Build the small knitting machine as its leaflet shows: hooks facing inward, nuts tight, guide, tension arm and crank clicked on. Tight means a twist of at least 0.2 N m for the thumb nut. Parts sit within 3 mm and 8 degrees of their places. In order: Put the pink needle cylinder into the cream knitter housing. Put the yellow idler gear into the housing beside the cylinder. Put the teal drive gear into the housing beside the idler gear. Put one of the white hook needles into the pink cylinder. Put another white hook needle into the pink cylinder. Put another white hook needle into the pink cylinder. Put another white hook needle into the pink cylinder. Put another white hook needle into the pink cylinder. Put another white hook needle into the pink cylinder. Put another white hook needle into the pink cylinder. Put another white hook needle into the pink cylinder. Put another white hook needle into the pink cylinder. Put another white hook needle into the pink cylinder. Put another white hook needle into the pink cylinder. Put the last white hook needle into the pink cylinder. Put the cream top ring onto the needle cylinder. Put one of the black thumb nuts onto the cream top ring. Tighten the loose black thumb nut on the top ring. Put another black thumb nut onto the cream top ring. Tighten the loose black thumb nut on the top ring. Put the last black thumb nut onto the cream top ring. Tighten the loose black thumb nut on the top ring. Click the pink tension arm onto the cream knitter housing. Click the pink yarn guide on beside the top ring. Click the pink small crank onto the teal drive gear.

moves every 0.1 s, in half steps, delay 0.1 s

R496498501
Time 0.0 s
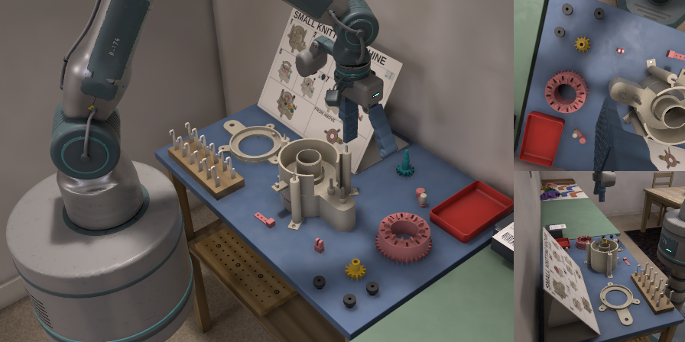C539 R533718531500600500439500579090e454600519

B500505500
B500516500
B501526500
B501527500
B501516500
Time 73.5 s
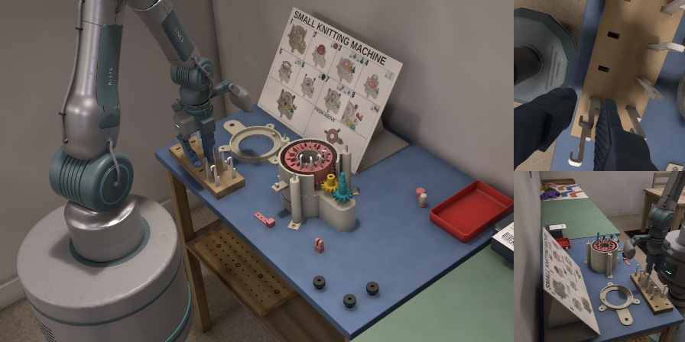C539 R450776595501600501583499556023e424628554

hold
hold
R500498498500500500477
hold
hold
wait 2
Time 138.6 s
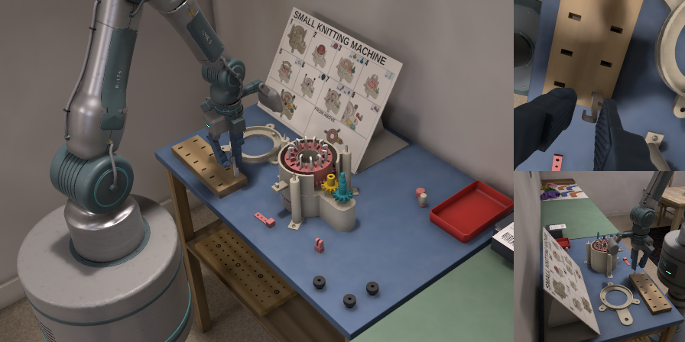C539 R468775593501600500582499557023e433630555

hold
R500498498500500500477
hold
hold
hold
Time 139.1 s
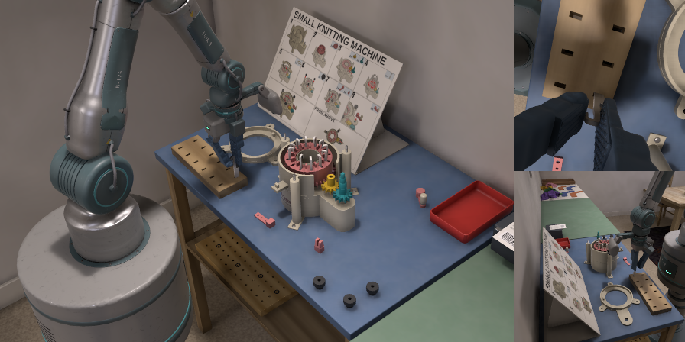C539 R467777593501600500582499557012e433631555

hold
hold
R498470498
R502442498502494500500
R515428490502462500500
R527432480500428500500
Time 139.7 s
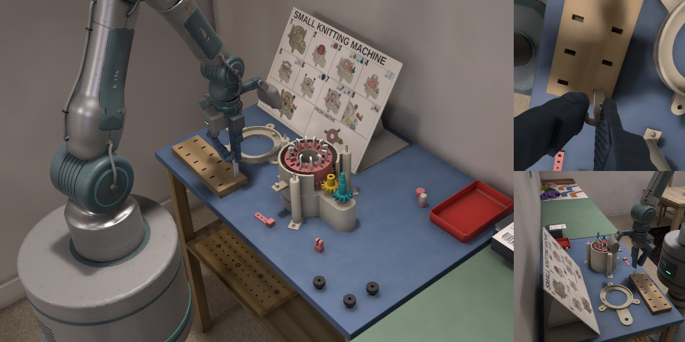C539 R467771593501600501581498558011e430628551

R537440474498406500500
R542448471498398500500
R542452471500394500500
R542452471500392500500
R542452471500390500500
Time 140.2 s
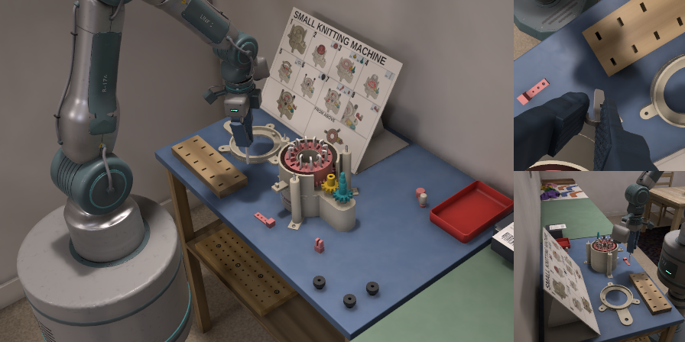C539 R477756586500600502512498599011e426624540

R542454471500392498500
R540454472500392498500
R540452472498392498500
R542452469498392500500
R542454469498392500500
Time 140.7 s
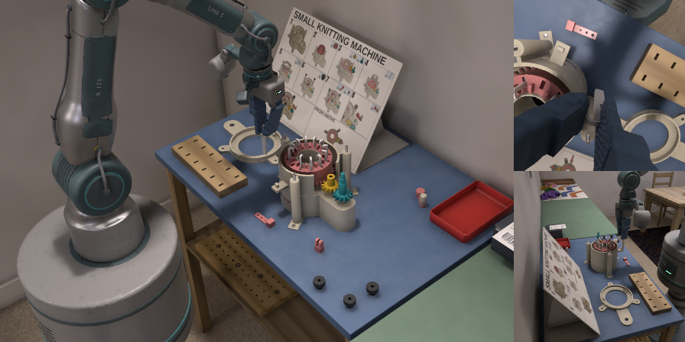C539 R488743579500600502423499564011e425623534

R542456471500392500500
R540460472500392498500
R538488472500394498500
R537522474498404498500
R524548484498436498500
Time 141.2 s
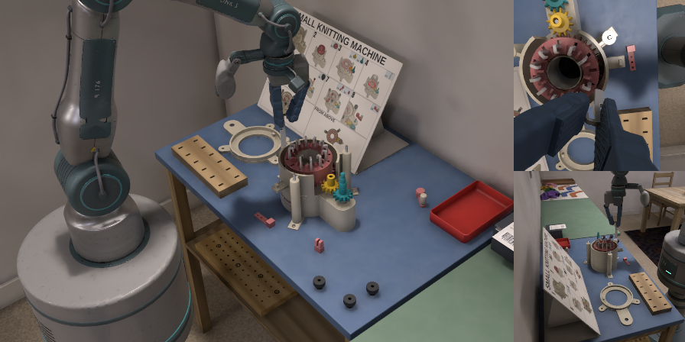C539 R499734571499600502405499470011e427623532

R511552492500470498500
R499534496500490498500
hold
hold
R498496500
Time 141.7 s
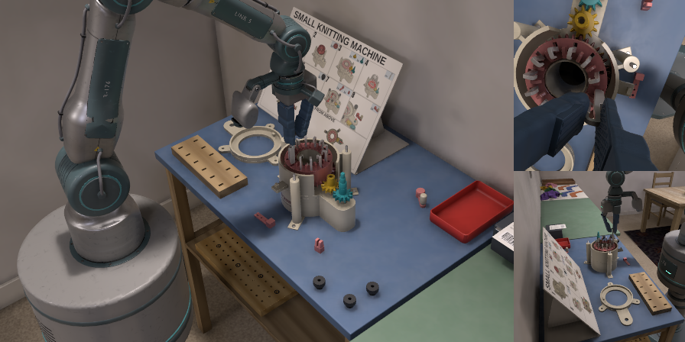C539 R503744569499600500418499442011e433625534

hold
hold
R498498500
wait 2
R496504501
R496510501
R498514500
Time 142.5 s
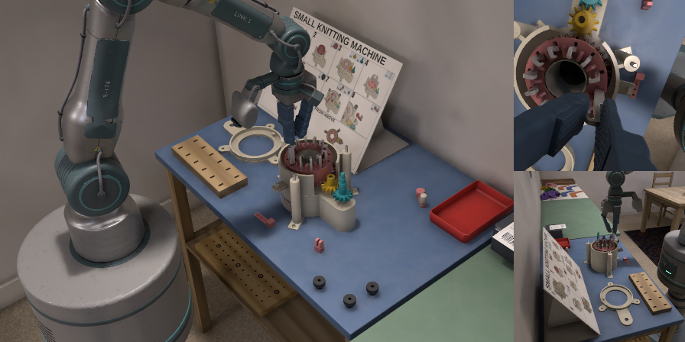C539 R503745569499600500418499443011e433625535

R498512500
R498508498
hold
hold
hold
R498516500
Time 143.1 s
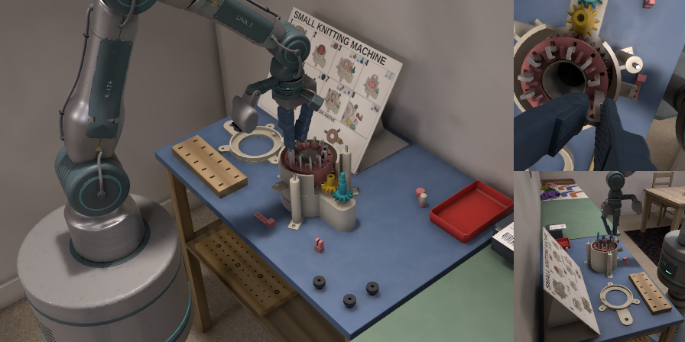C539 R503748569499600500418499443011e435626535

R498536500500498500500
R498544498
R500536498500498500500
R498520498
R498508498500500500510
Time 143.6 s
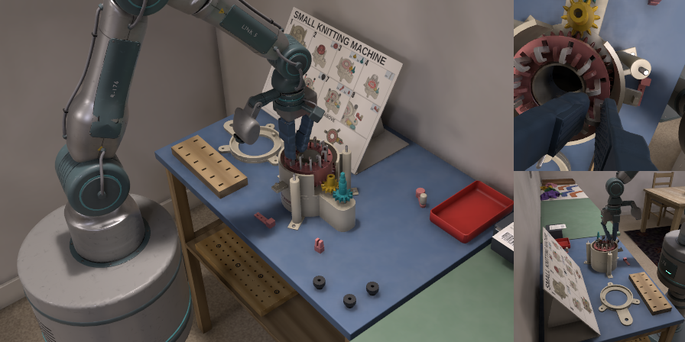C539 R503756569499600500419499442011e440628538

R496500499500500500508
R496500499
hold
hold
hold
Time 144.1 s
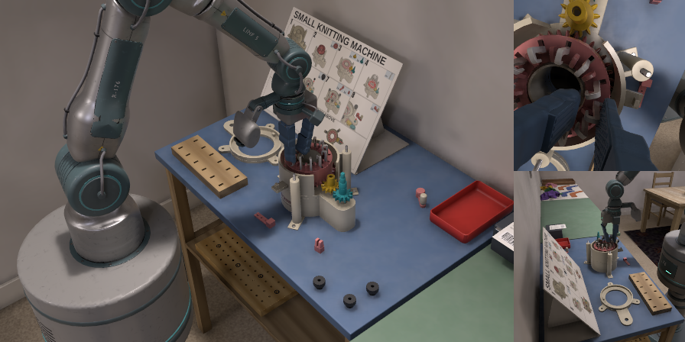C539 R503757569499600500419499442020e440628538

R496470499
R492446503500500500540
R475450534500500500540
R458476569498500502540
R447504593496500503528
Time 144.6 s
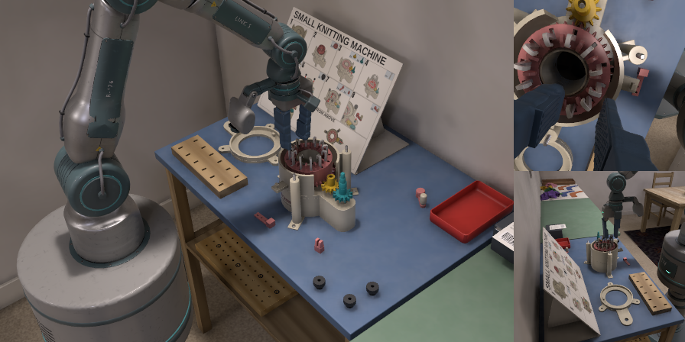C539 R499749573498600500419499442046e435626537

R442526602
R438538602499500504500
R440542600499502504500
R442548598499502504500
R442552596
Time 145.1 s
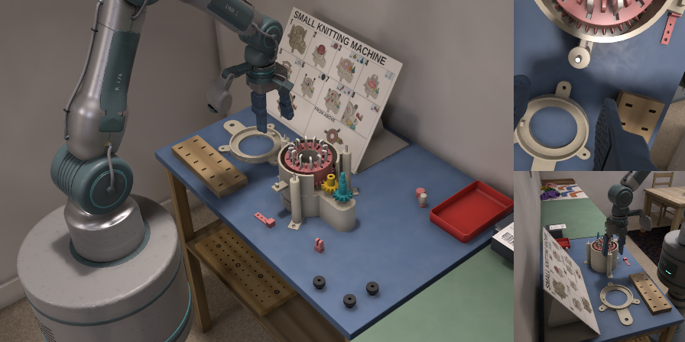C539 R487756597496600497419495442062e436630550

R444554595501500504500
R444554595501500504500
R444554595501500504500
R444552595501500504500
R446552595501502504500
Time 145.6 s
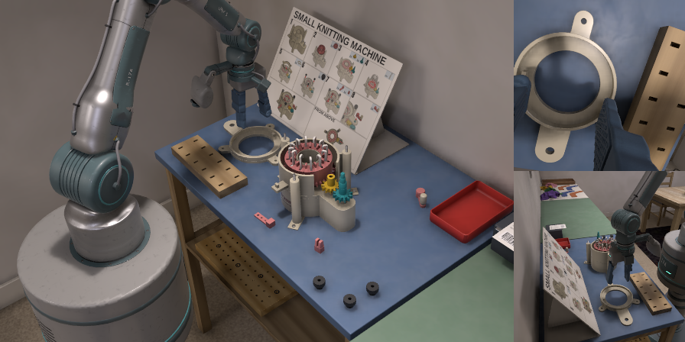C539 R472770623493600494418491443062e437640570

R447552591501502504500
R456548573
R467540551500500502500
R484524527
hold
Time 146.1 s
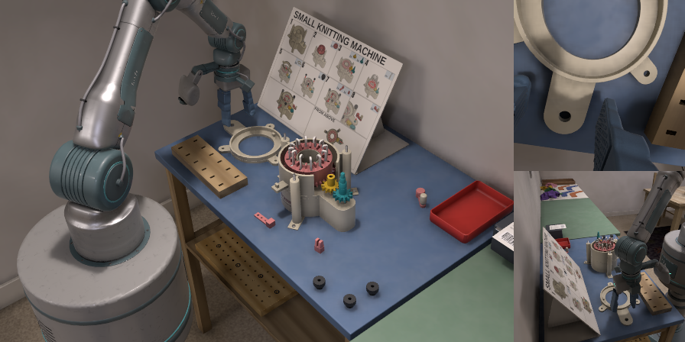C539 R460784645491599492418488444062e435653587

hold
hold
hold
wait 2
R501496496
hold
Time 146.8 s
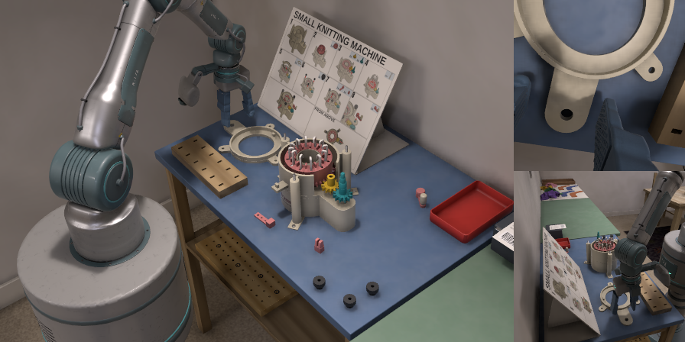C539 R460785646491599493418488444062e435654588

hold
hold
R500514498
R500530498
R500538498
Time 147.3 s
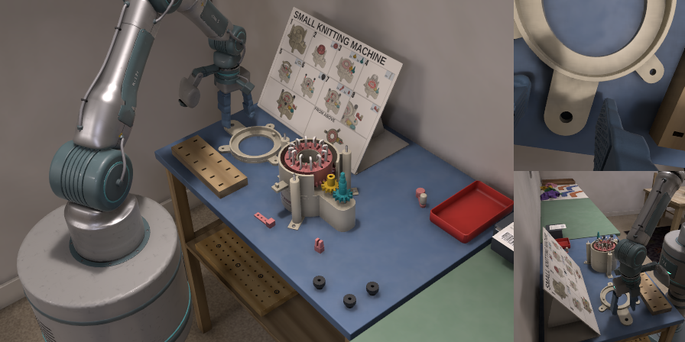C539 R460787645491599493418488444062e436654589

R500534498
R502522498
R504512499
hold
hold
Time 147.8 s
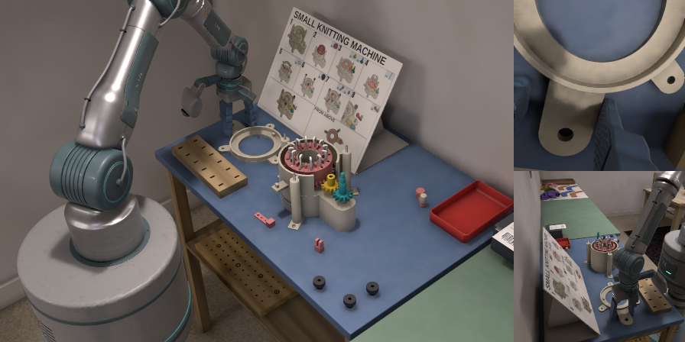C539 R460793646491599493418489444061e437659592

R500500498500500502500
R500500498500500502460
R500500498500500500460
R500500498500500500460
hold
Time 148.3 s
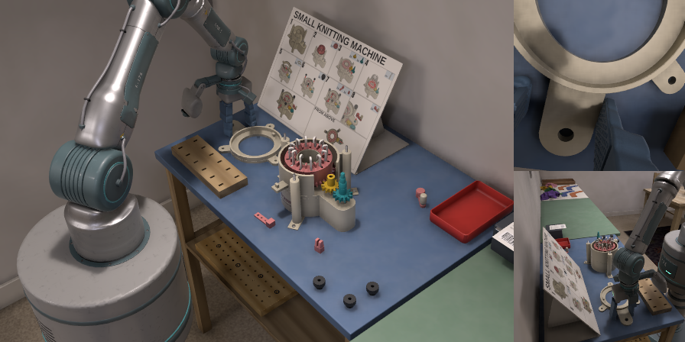C539 R461793646491599494418489444056e438659592

R495500495498498502460
R497500494498500502490
R497500496498500502490
R497500496498500502490
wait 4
R501472492498504502500
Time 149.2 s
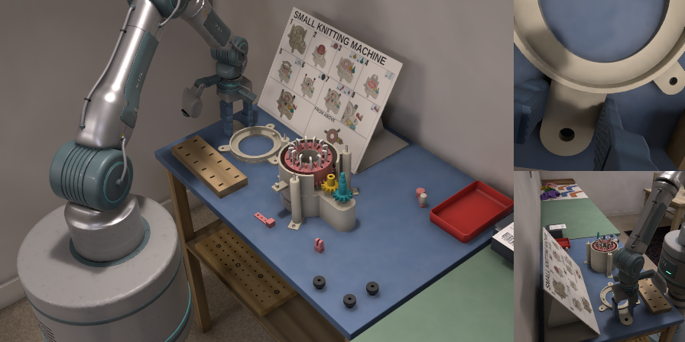C539 R461793646491599494418489444046e437659592

R508440485498512502500
R524408470500528500500
R534394455500544500500
R541386447500552500500
R544388445500556500500
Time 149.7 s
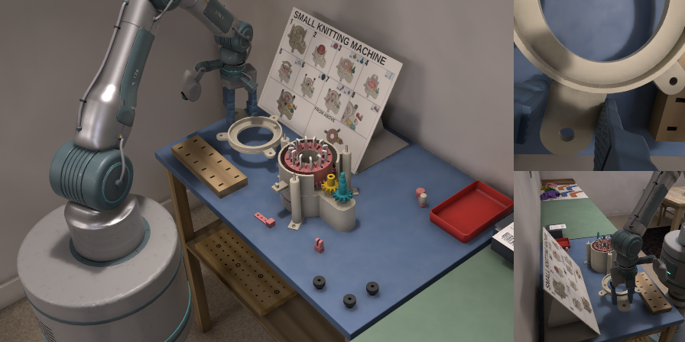C539 R465777641489599496409488461046e437648582

R548394440498560500500
R555404433498568500500
R567430421498582500500
R575456410498594500500
R581472403498600500500
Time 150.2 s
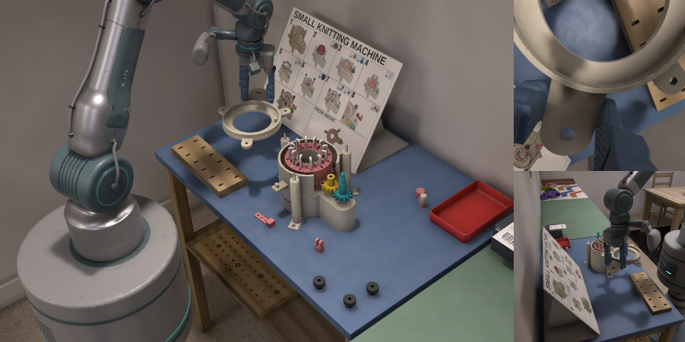C539 R477753626488599503402488512046e436634561

R582476401498602498500
R584482400498602498500
R584488400498602498500
R584494398498602498500
R584498398498604498500
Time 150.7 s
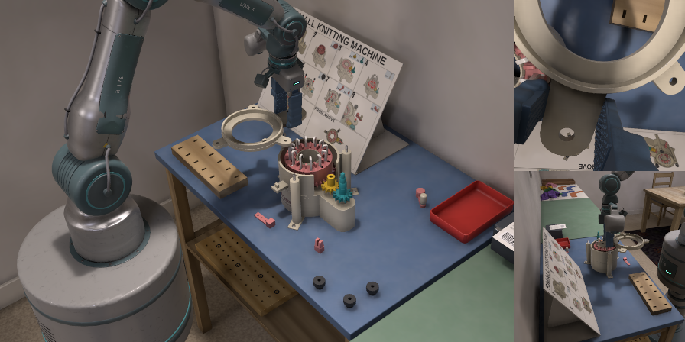C539 R500747598494599512460486591046e439629545

R584498398498604498500
R584498400498602498500
R582498403498600498500
R575500410498594498500
R558506429496572499500
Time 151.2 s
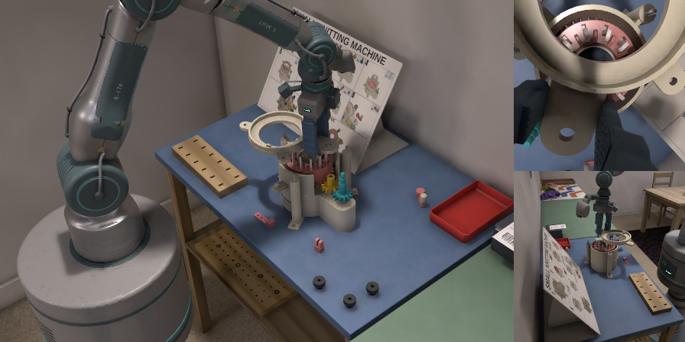C539 R520747574505599513543486589046e444629535

R537512452496548499500
R519508477498524498500
hold
hold
hold
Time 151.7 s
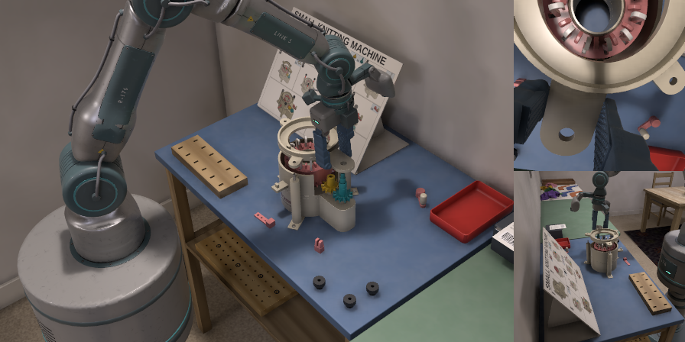C539 R532749559510599507580487558046e449631533

hold
hold
R496498503
R494498503
hold
hold
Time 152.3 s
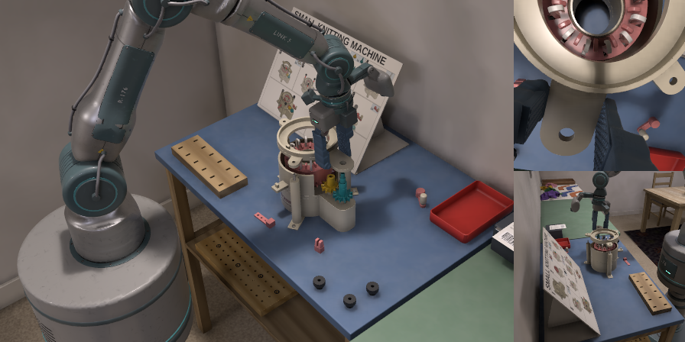C539 R531749560510599507580487559046e449631533

hold
R498508500501500504500
R496520501
R498528500
R496526499
R496522499
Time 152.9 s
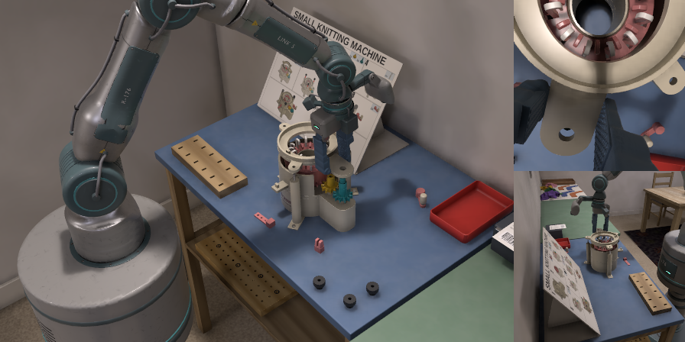C539 R531754560509599507580489559046e451633534

R496516501
R498508500
hold
hold
R496496501
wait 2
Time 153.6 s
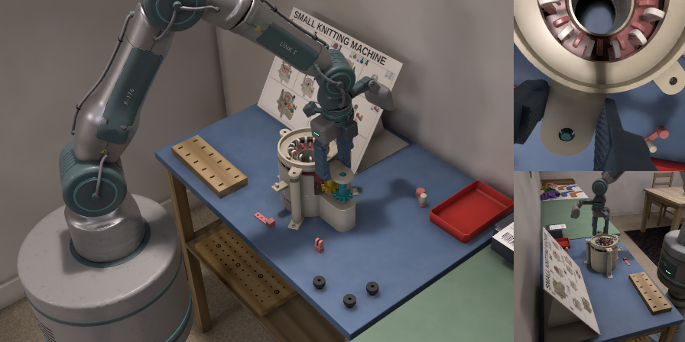C539 R531758560509599507580488559046e453634534

R496502501498500502500
R496508501
R498512500
R498510500500500498510
R498506500
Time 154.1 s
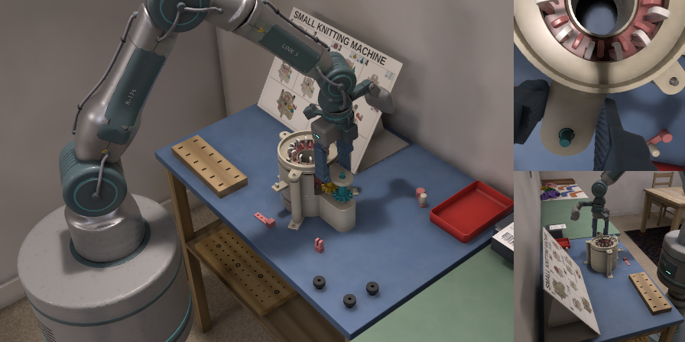C539 R531760560508599506580490559046e455635535

hold
hold
hold
hold
R498470500
R499446494500494500479
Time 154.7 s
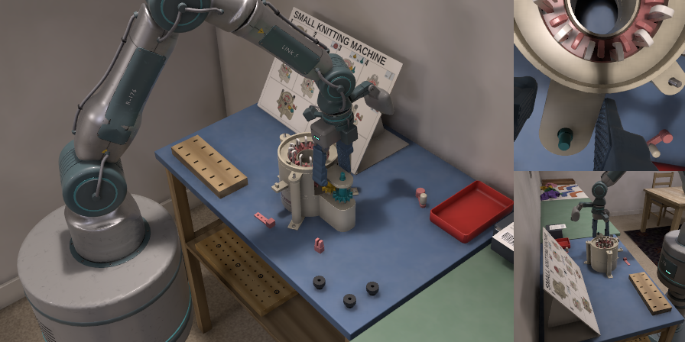C539 R531761560509599506580489559057e455635535

R501446467502466500500
R505466437502436500500
R509488414502416500500
R508510406504406497500
R506536406504404499500
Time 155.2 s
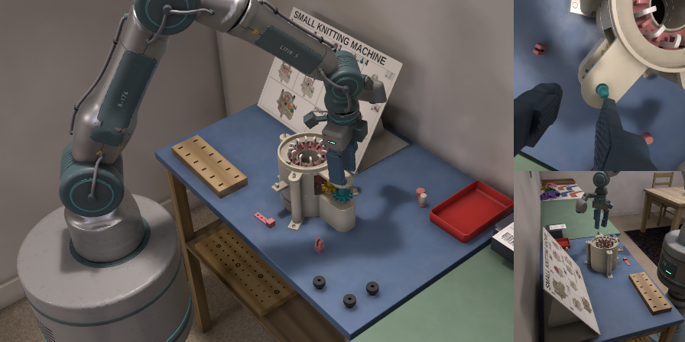C539 R532751548506599510551488585036e452632528

R506552406504404499500
R508560408502406500500
R506562406502406500500
R504562406502406502500
R506562406502408502500
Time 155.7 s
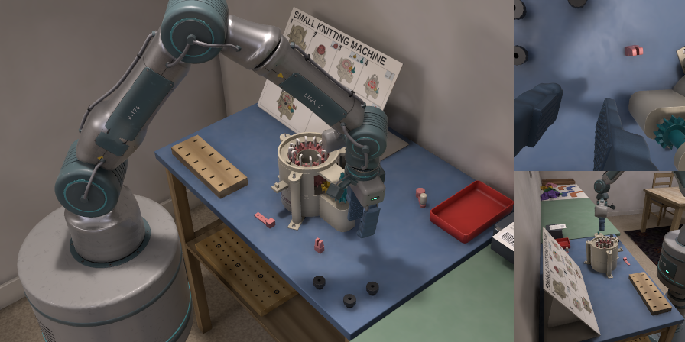C539 R535765523495599515467485593036e464640517

R507558412500412502500
R504554419500420502500
R503546437500438500500
R502536457498458500500
R499518482498478500500
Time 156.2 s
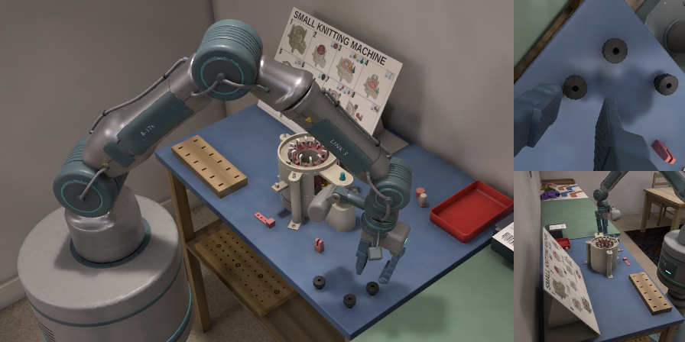C539 R536781501484598509413481546036e477653507

R497504496
hold
R498496500
hold
hold
R498520500500500498500
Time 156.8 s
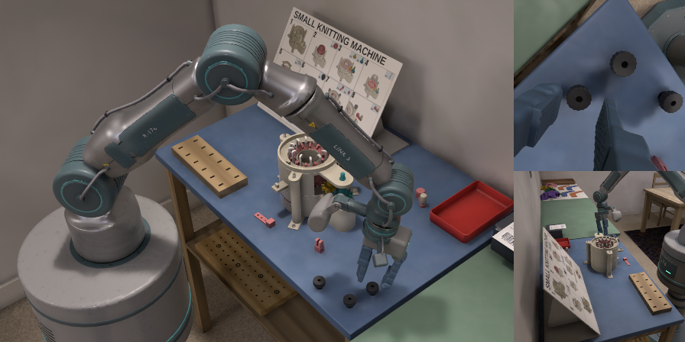C539 R536784499483598507409481537036e479655506

R500540498
R502538498
R504520497
R500506500
hold
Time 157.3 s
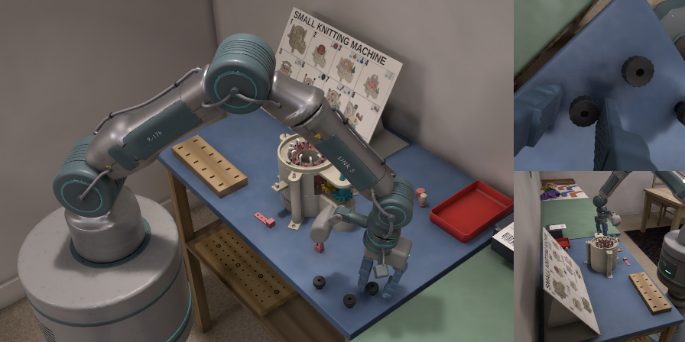C539 R537791498483598507409482537036e482659506

hold
R498496500500500498464
hold
hold
hold
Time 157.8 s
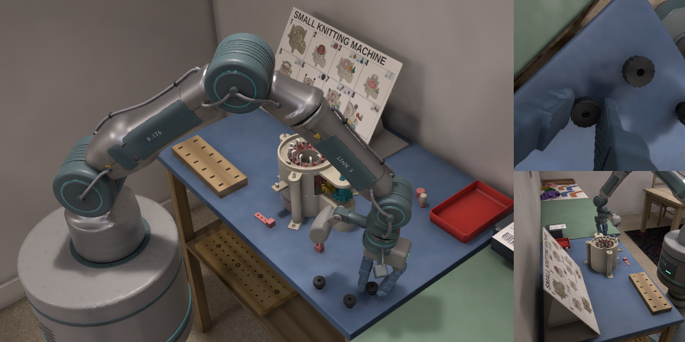C539 R537791498484599507409483537024e482659506

hold
hold
R497474507500494500500
R496452517500484500500
R494436541500462500500
R494434566498440500500
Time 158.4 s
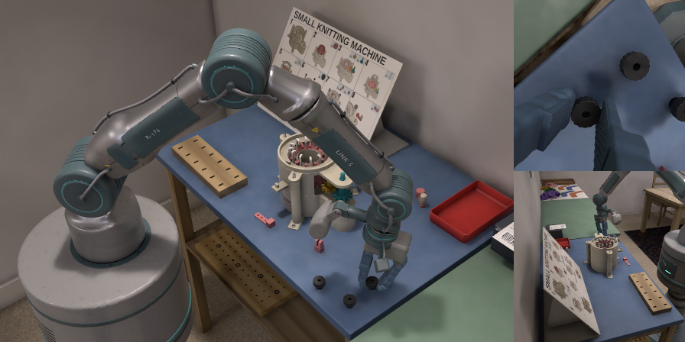C539 R537788499484599506408483534024e480656507

R494430584498426500500
R493428588500420502500
R495428588500418502500
R495428590500418500500
R496428592500418500500
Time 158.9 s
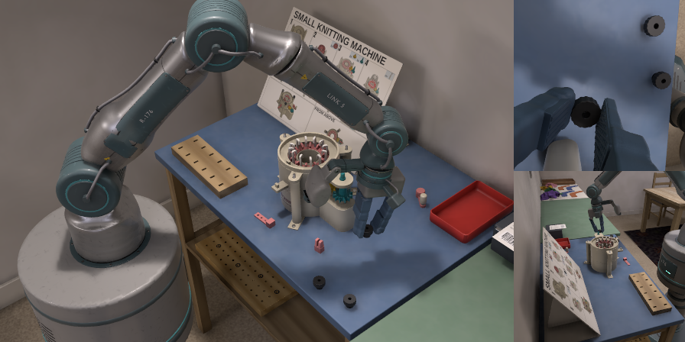C539 R536769520484598494407482468024e472646522

R496430592500416500500
R496440594500414500500
R495452600500410502500
R496468606500404500500
R496482608500402500500
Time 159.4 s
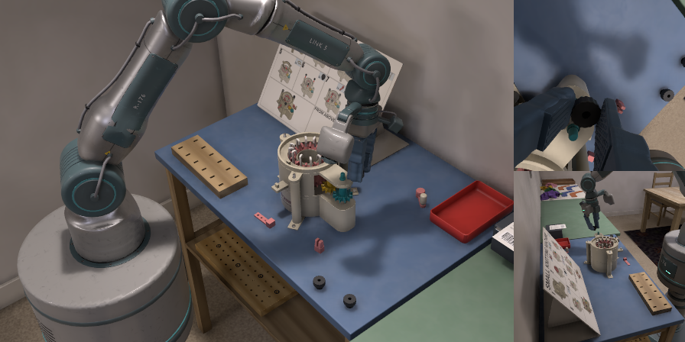C539 R536752546493598483458482411024e462640535

R495490604502408500500
R498494595502416500500
R497502573502436500500
R497510549502456500500
R497508523502478500500
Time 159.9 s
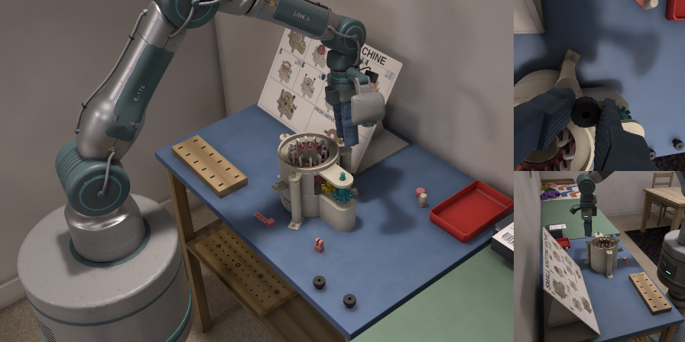C539 R536750571506598482534481408024e457640546

hold
R498498498
hold
hold
hold
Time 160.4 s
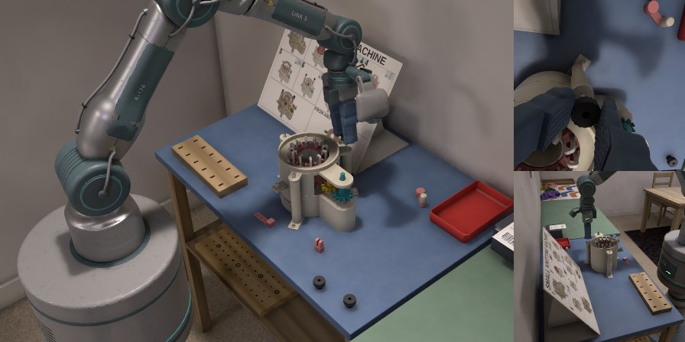C539 R536752574508598484543482412024e457640548

R498506500
R496514501
R496516501500500502500
R498512500
R498508498
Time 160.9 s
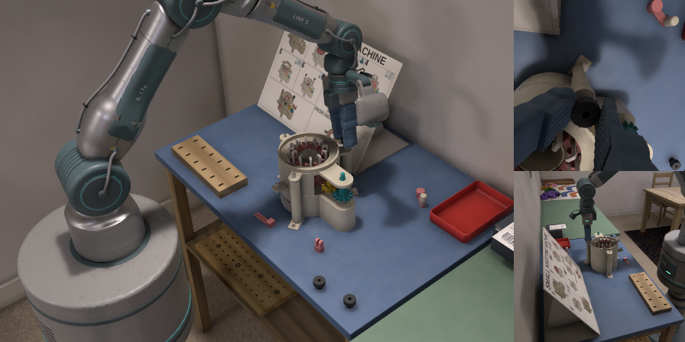C539 R536755575507598484543482411024e458641548

hold
hold
R494498499500532500500
R490498498500568500500
R486498498500596500500
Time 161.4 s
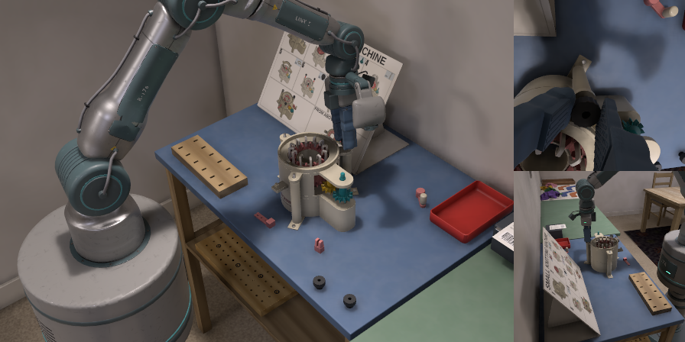C539 R536756574505598483528482406024e459642549

R484498500500612500500
R484498504500620500500
R485498506500620500500
R487498510500620500500
R490498512500620500500
